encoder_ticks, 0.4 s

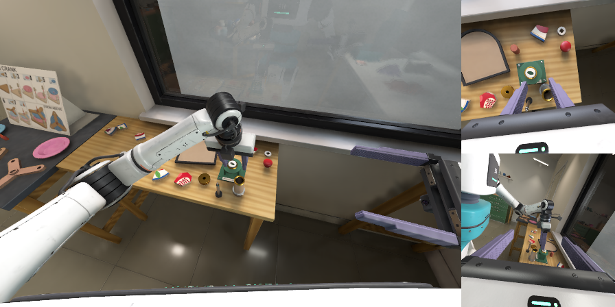R joints -24 32 48 123 -50 89 -70, 299 -264 1065, 34 94 -7, 93 -33 19, 128. L joints 59 8 -61 95 -131 103 54, 474 -26 893, 21 -12 -97, -27 -96 6, 57. Torso joints 360. Base. Camera 148 -2 1326, 66 -2 -75, -2 -100 0
1780,2406,2598,3452,1483,3059,1248,128,2721,2137,1355,3132,559,3223,2668,57,360,0,0,2048

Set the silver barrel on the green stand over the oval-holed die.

1779,2406,2598,3452,1483,3059,1248,128,2793,2079,1308,3042,694,3285,2837,57,360,0,0,2048
